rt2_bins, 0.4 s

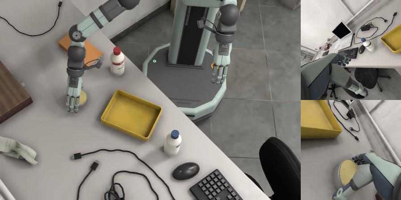R 590 -495 920, 0 -1 -100, 100 -8 0, 81, tips 13 -17 100, 18 96 101, 3 96 102, -11 97 98. L 561 2 1164, 0 0 -100, -100 0 0, 81, tips 13 10 103, 18 -89 104, 3 -89 105, -11 -90 102. Camera 1384 -241 2389, -48 2 -87, -6 100 5

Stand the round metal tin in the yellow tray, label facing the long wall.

0 127 128 127 128 128 128 0 128 128 128 128 128 128 128 128 128 128 128 128 128 128 128 128 128 128 0 128 128 128 128 128 128 128 128 128 128 128 128
